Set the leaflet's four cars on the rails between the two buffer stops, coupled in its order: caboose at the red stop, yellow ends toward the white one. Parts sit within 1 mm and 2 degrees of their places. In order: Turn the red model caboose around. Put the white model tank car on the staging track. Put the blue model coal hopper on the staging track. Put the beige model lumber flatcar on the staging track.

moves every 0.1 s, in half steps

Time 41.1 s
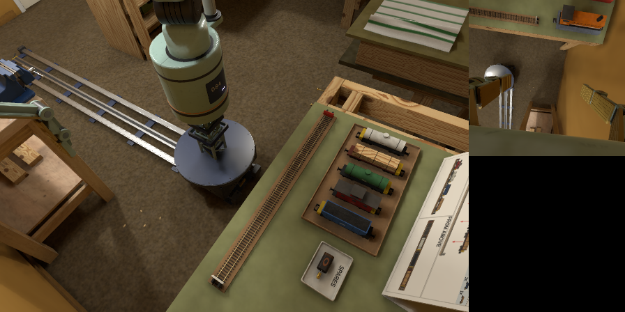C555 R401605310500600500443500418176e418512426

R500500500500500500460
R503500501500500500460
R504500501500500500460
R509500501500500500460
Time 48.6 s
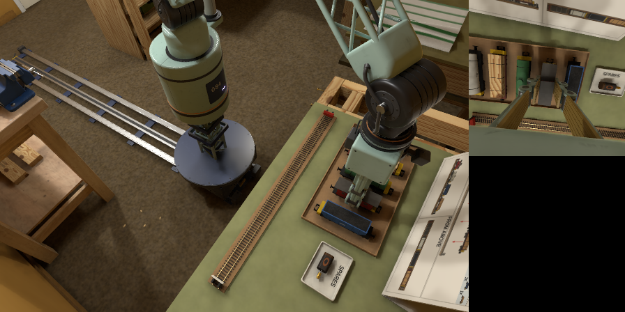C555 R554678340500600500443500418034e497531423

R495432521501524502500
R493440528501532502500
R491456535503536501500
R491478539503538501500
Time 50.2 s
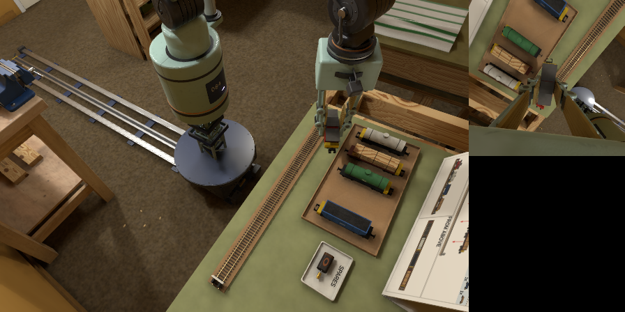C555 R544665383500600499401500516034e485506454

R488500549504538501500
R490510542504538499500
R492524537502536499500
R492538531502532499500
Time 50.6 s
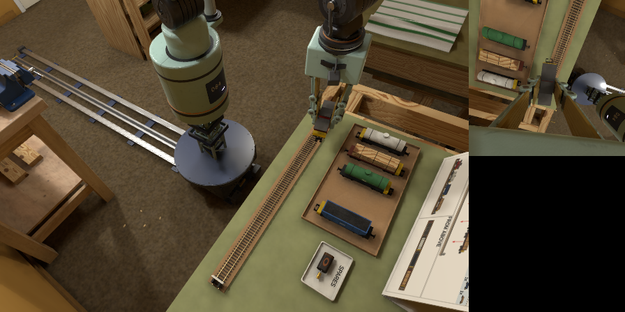C555 R541667393500600500410500544034e484503458

R494548524500528500500
R495542515500518500500
R497528510500508500500
R498514505
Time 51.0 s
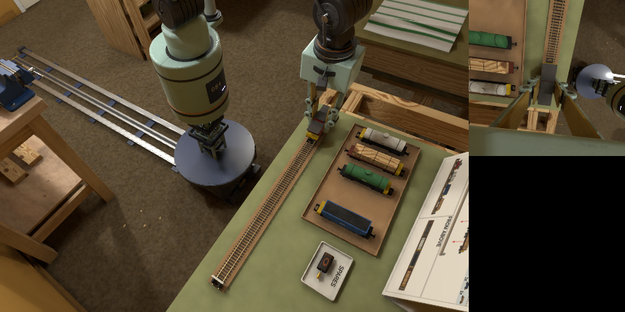C555 R540676396500600500417500556034e487505457

hold
R500498500
hold
hold
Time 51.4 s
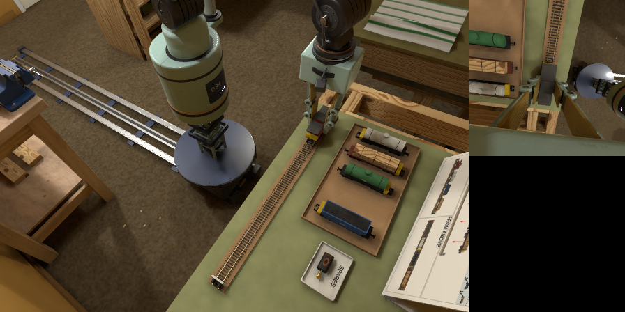C555 R540677397500600500417500556034e487505456

R500504500
R500508500
R502510499
R500510500
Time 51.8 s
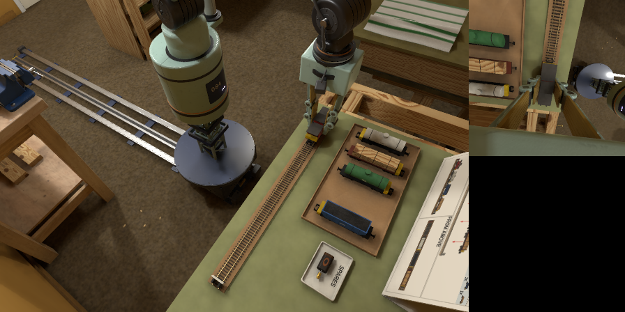C555 R540678397500600500417500556034e488506456

R500508500
R500504500
R499502503499502498500
R499502503499502496500
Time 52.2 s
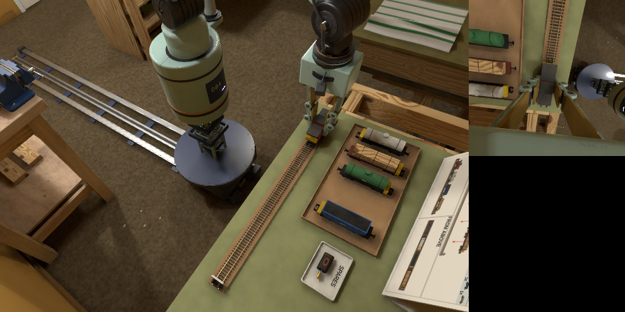C555 R540680397500600500418500557034e488507455

R498502501495500493500
R496502501492500490500
R494502502494500489500
R496502501495500493500
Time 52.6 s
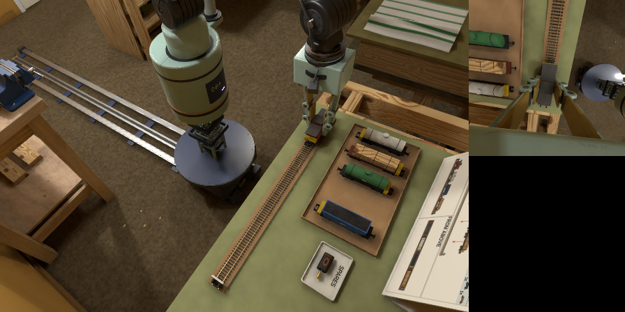C555 R540680397506600495418508557034e485504457

R498502501
hold
R498502501
hold
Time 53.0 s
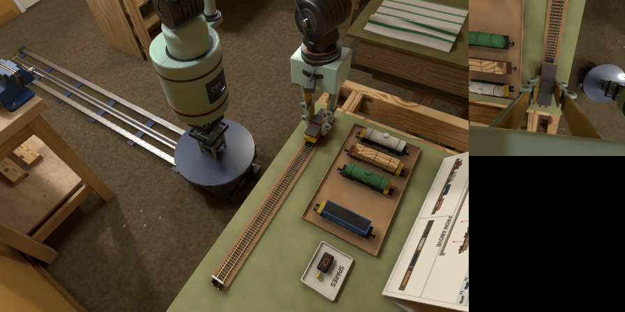C555 R539680397508600495418509557034e484504458

R501502502503500503500
R502502499505500509500
R504502499509500512500
R504502499508500510500
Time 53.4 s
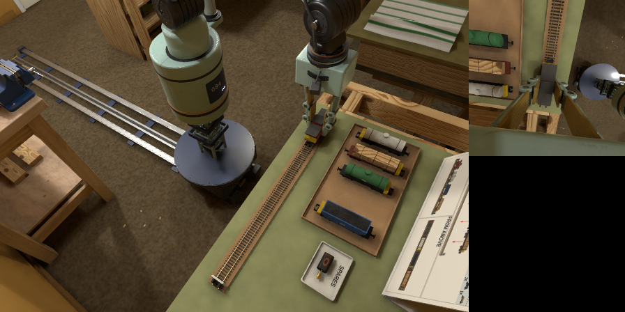C555 R540680397502600499418502557034e487506455

R502502499
R503500501500500500500
R501500502
hold
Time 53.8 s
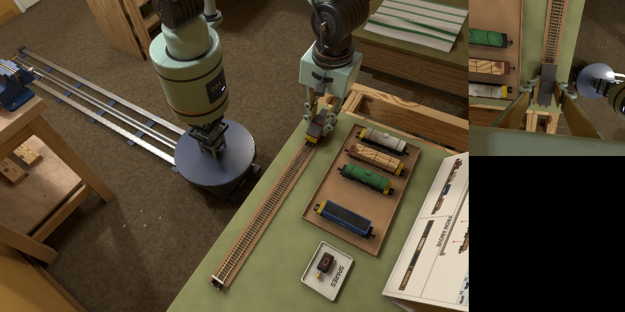C555 R540680397500600500418500557034e488507455

hold
hold
hold
hold
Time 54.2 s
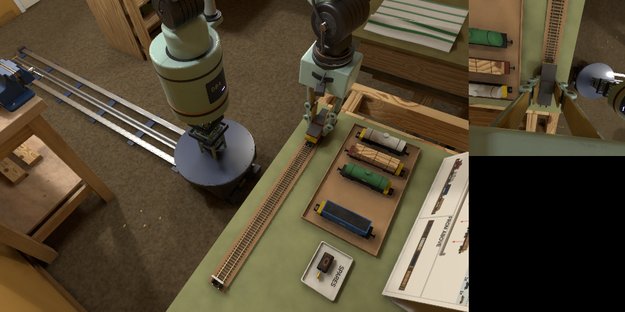C555 R540680397500600500418500557034e489507455

R500492500
R500486500
R499482498
R499484498
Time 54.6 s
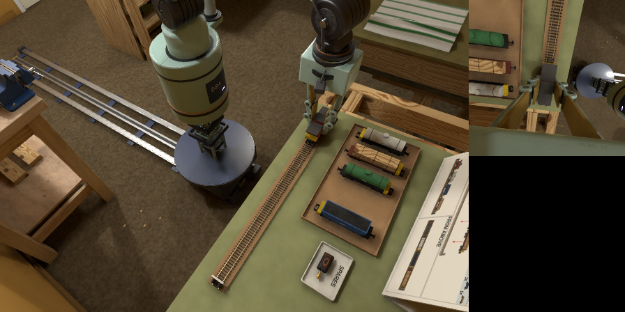C555 R540678397500600500418500557034e487506456

R499490498
hold
hold
hold
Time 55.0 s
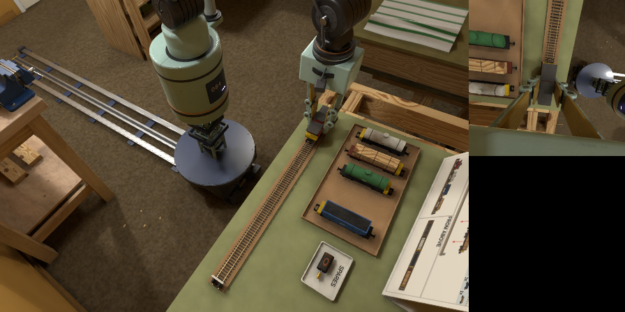C555 R540677397500600500418500557034e487505456

R500504500
R498510501
R498512501
R500508500
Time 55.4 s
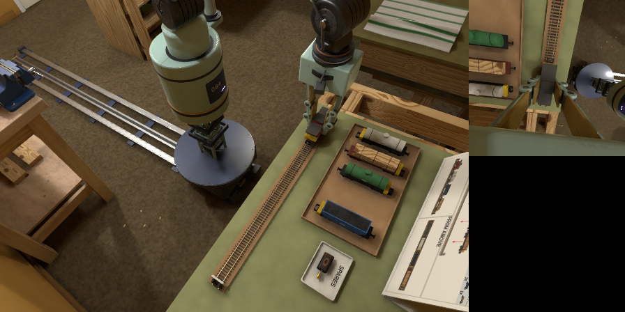C555 R540679397500600500418500557034e488506455

R500506500
R500504500
R500504500501500502500
R502502499501500504500
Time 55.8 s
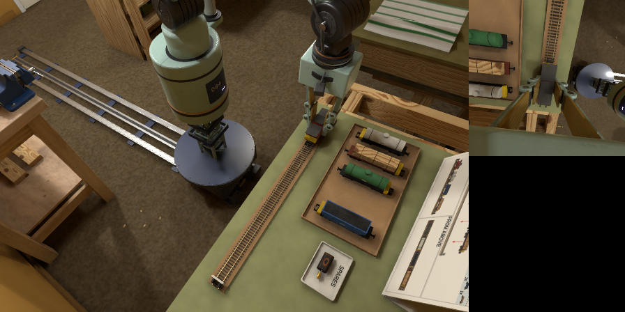C555 R540680397499600500418499557034e488507455

R504504499505500507500
R504502499508500510500
R503504497506500511500
R502502499505500507500
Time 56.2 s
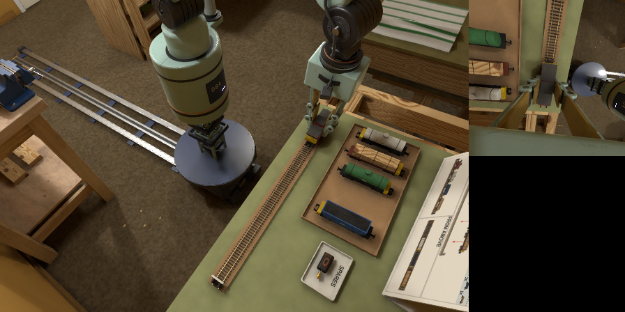C555 R541680396493600505418492557034e492510452

R502502499
R502502499500500500500
hold
R502502499
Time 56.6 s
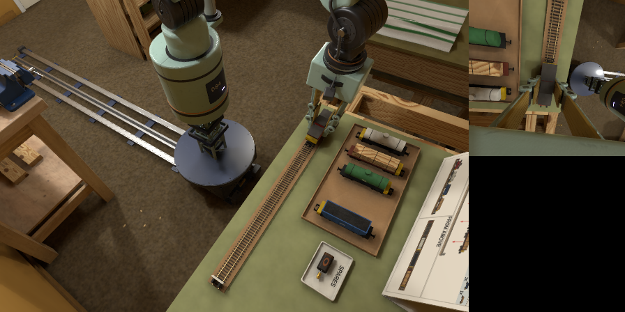C555 R541680396492600505418490557034e493510451

R500502500496500495500
R498502501495500491500
R497502503492500490500
R499502503495500491500
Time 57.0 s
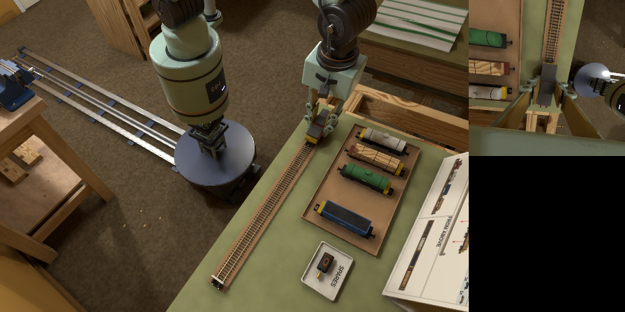C555 R540680397498600501418497557034e490508454

R499502503496500495500
hold
R501500502
hold
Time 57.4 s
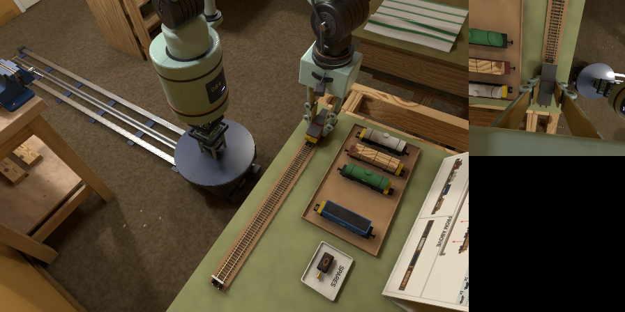C555 R540680397500600500418500557034e489507455

R500500500500500500500
hold
hold
hold
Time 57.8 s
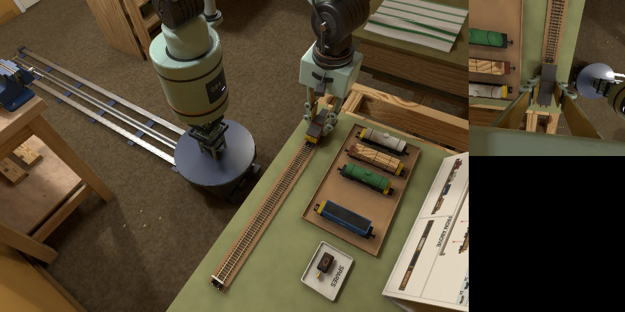C555 R540680397500600500418500557034e489507455

hold
hold
R500500500500500500516
hold
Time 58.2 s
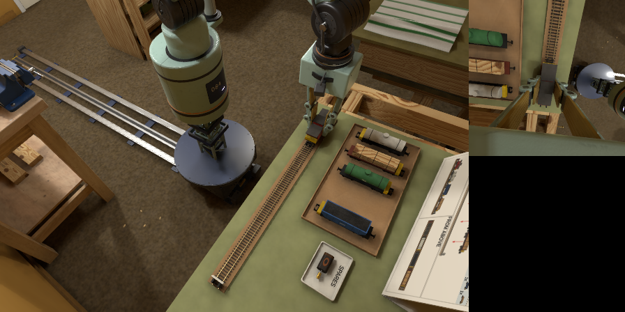C555 R540680397500600500418500557034e489507455

hold
hold
hold
hold
R500496500
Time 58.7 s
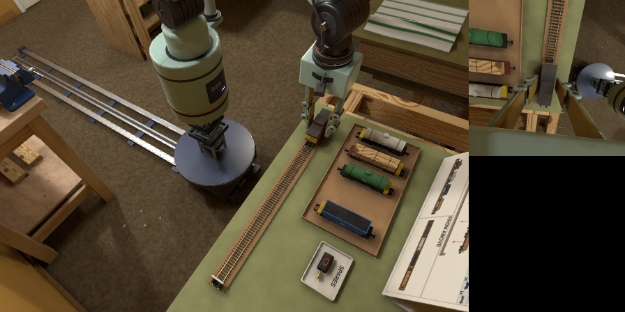C555 R540680397500600500418500557050e489507455

R500484500
R500468500
R504450499500498500500
R508440497500492500500
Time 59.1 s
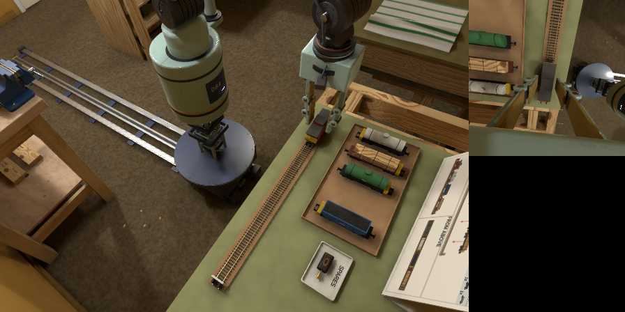C555 R541674397500600500417500556050e486504458

R513448495500484500500
R517464494501474502500
R524484489501466502500
R529498487503464501500
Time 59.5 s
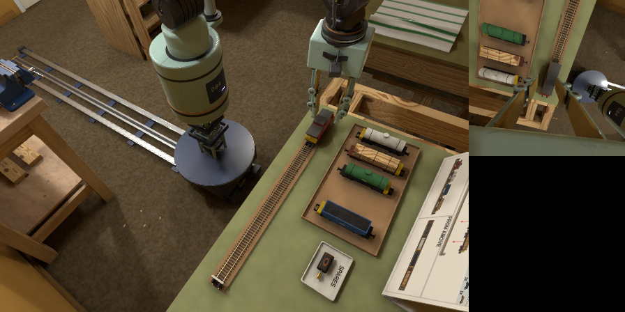C555 R544665395500600499409500540050e484502461

R535502485502462499500
R539502484500460500500
R541500485499462498500
R544502482499462498500
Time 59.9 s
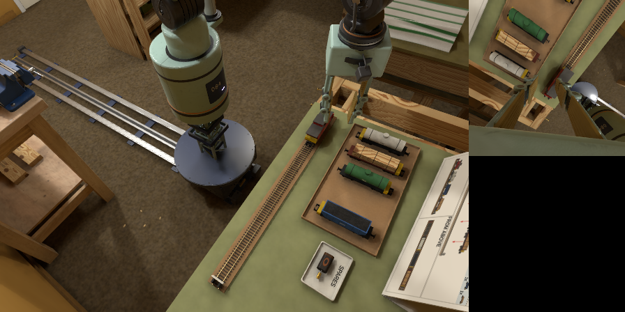C555 R552665392499600500401499512050e489506458

R548502479499462498500
R552500479499462498500
R550500480499462498500
R552500479499462498500
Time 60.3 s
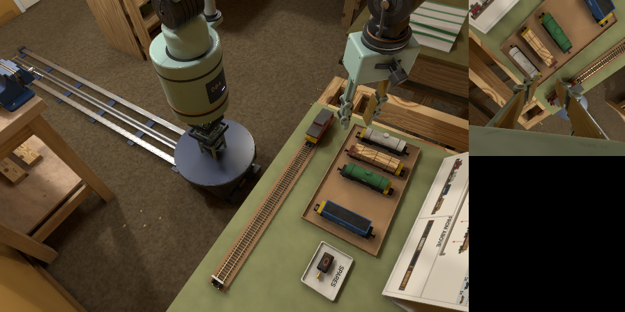C555 R563665388499600500402499482050e496510454

R551500482499462498500
R550502480499462498500
R546502481499462498500
R546502481499462498500
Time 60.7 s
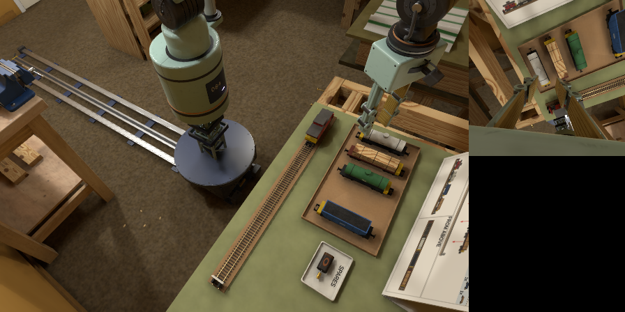C555 R574665383499600501411499454050e503516450

R543500483499462496500
R539500484497462497500
R533502486497462499500
R530506489499464498500
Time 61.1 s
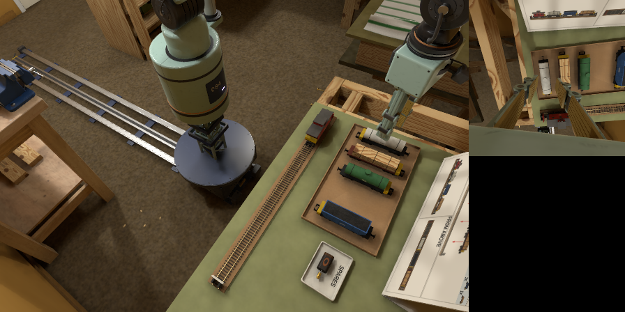C555 R583665380499600500428499430050e508520448

R524508489499468498500
R519506493499472498500
R516506496499482498500
R508506497499492498500
